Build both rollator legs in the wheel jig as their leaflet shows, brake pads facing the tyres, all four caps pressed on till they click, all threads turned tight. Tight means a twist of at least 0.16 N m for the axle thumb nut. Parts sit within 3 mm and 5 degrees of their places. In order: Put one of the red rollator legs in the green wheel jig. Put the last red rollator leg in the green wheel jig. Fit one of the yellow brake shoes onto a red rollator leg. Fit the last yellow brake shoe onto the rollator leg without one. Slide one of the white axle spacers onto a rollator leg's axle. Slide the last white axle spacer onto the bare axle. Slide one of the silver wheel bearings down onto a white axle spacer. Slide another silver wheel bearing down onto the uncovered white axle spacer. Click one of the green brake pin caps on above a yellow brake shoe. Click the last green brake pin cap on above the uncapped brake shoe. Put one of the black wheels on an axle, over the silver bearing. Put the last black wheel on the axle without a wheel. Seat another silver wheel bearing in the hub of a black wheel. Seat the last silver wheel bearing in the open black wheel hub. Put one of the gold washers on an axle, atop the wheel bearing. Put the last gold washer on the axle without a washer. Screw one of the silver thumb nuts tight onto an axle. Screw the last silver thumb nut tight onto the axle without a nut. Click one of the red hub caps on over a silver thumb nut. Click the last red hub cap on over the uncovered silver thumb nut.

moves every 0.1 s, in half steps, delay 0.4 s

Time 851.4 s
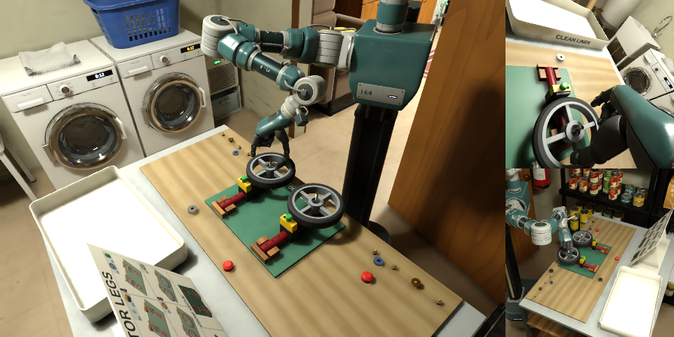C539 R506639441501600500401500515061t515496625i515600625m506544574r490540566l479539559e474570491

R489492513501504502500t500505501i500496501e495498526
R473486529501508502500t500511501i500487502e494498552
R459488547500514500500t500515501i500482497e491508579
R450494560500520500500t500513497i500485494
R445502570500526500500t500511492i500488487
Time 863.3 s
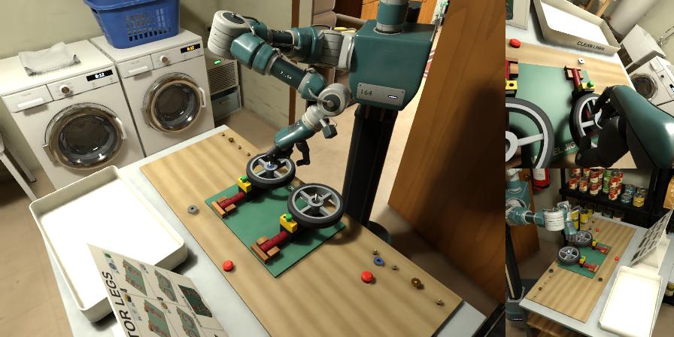C539 R520640425499600500400499507025t517519606i516575608m506543574r490540566l479539560e483563470

R571510420498480499500
R569514420500480500500e562512439
R569518422500482500500e567514442
R569522422498482501500e566520446
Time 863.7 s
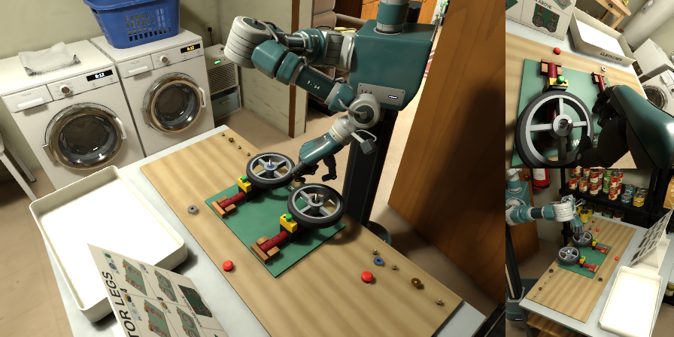C539 R533640409499600501400499495025t517519606i516575608m506543574r490540566l479539560e495562452

R567526423498482501500e561530451
R566532423498482501500e560546454
R562544426498484499500e556566457
R556554434498486499500e548588464
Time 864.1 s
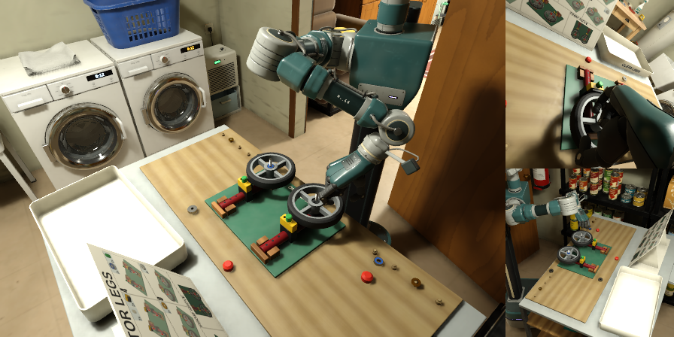C539 R547643392500600501402500481025t517519606i516575608m506543574r490540566l479539560e508565438

R542560451498490501500e535598476
R528562467498492501500
R514554484e512580497
R505540496e497570505
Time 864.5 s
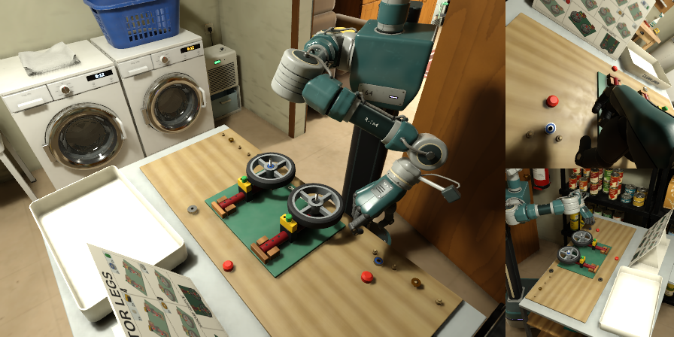C539 R561650376500600501405500469025t517519606i516575608m506543574r490540566l479539560e522574428

R499524502e493538506
Re497512503
hold
hold
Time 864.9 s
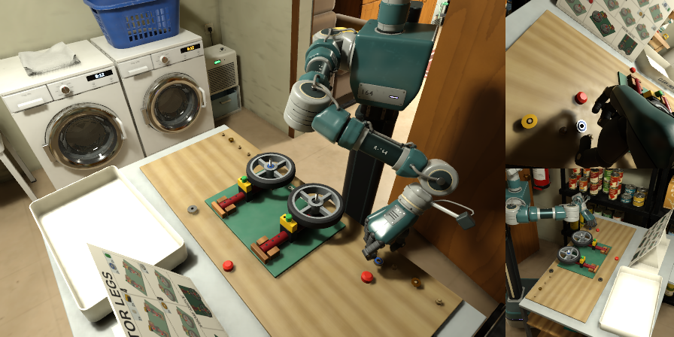C539 R568663367500600501407500463025t517519606i516575608m506543574r490540566l479539560e528592425

hold
hold
R501500502
R499500502
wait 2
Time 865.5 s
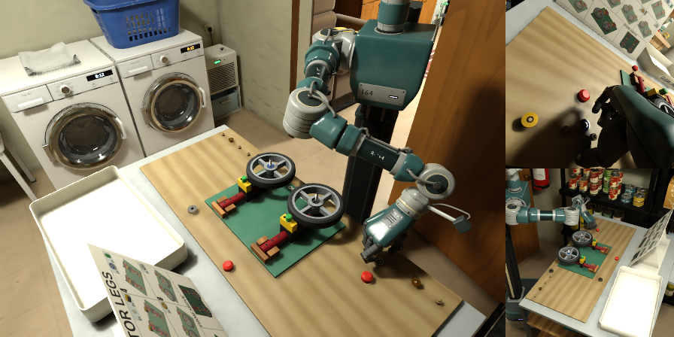C539 R568666367500600500407500463025t517519606i516575608m506543574r490540566l479539560e527597425

hold
R500510500t500504500i501495500
R500520500e502522501
R500524500i501495500e501532504
R498520501t500502500i500495500e501530504
R499514502i500495500e501526504
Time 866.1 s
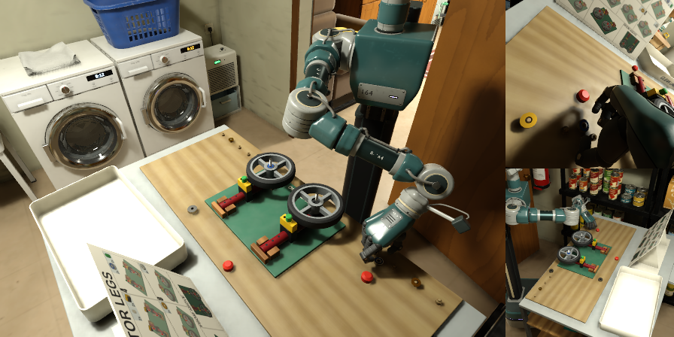C539 R568666368500600500407500463025t517519606i516575608m506543574r490540566l479539560e527597426

R501508502t500503500i500495500e501522504
Rt501503500i501495500
R502502501502500499500t501504500i501495500
Rt501504500i501495500
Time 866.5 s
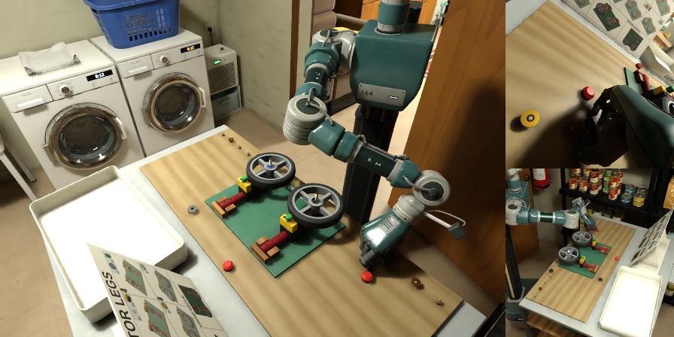C539 R567671367500600500407500463017t517523606i517568608m506543574r490540566l479539560e527602426

R502502501500500500500t500504500i500496500
Rt500501499i500499499
Rt500505497i501495497m500500498r500500498l500501498
Rt501510496i502490495m500500497r500500497l501500497
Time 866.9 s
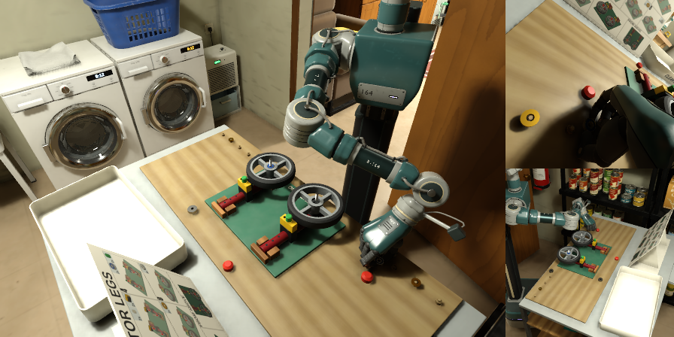C539 R567671367500600501407500464011t517527606i518562607m506543574r490540566l479539560e527605427

Rt501511496i502489495m500500497
Rt500511495i502487494m500500497r500500497l501501497
Rt500511495m500500497r500500497l501500497
R501500502m500500497
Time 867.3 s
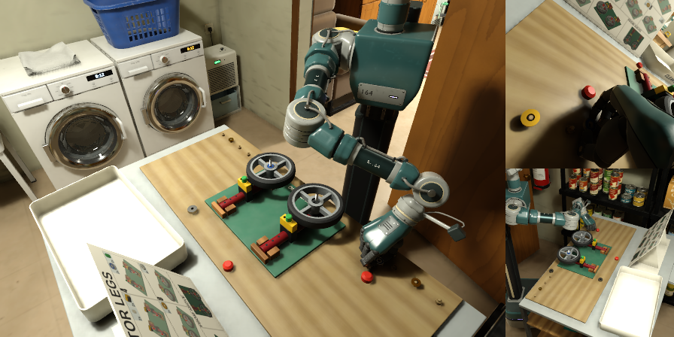C539 R567671367500600501407500464009t518529606i518561607m506543573r490540565l479539559e527605427

R501486502m500500497r500500497l500500498e495506504
R501468504500498500500e491508505
R498448507500494500500i503486493m500500497r500501497l500500498
R491432511500490500500
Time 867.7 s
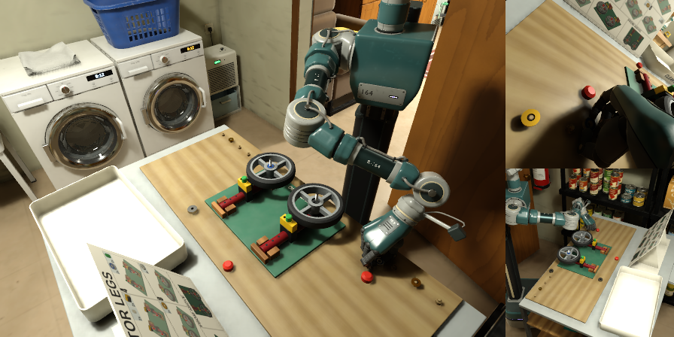C539 R567671367500600501407500463008t519530606i518562608m507544569r490540561l479539555e527605427

R479420522500482500500t499510495m500500497r500501498l500501498e453442511
R467416536500476500500e436436522
R454422550500472500500e420448539
R445436561500470500500i501486492m500501499r499501499l500501499e411456554
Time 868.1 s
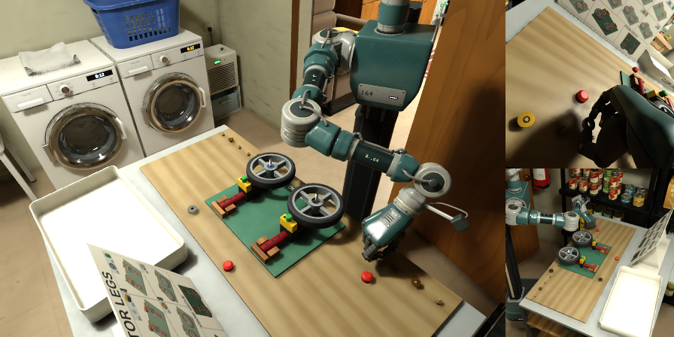C539 R567663368500600501408500461007t519530607i519561608m507544566r490540558l479539553e525605427

R436450568500470500500
R433462573502470499500
R431474573502472499500r500502499l500501500e410468592
R433484573502474499500e420472598
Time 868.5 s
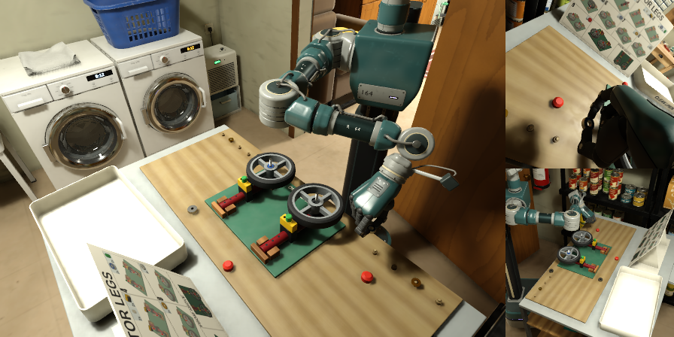C539 R559647376500600500417500445007t519530607i520561609m507544563r491541557l479541552e512594433

R440494567501480502500e433486594
R450504558501486502500
R467514536502492499500
R483522519
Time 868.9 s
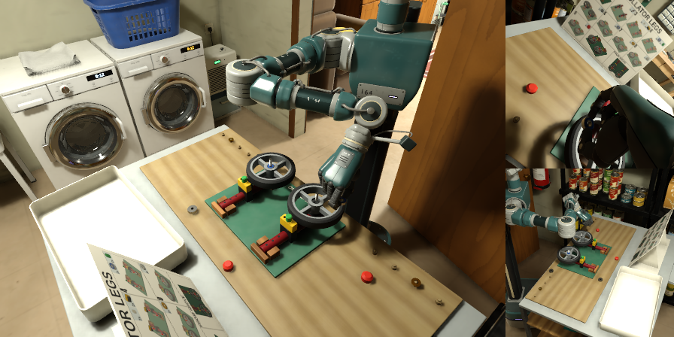C539 R544639391500600500430500428007t519530607i520561609m507545563r490543556l478542551e492586449

R496516507
hold
R502500501
hold
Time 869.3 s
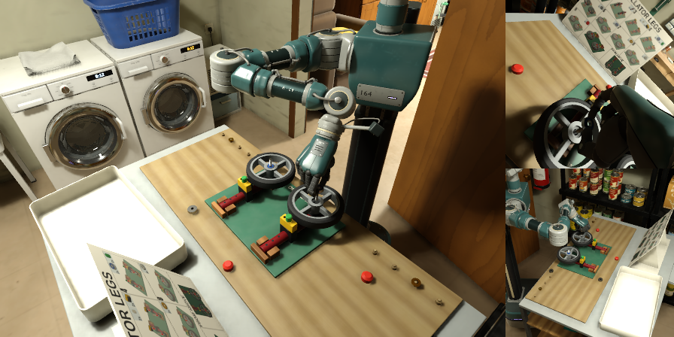C539 R534640401500600500437500422007t519530607i520561609m507545563r490543556l478542551e481585466

hold
R503500503
R501502504498500501500
R501506504
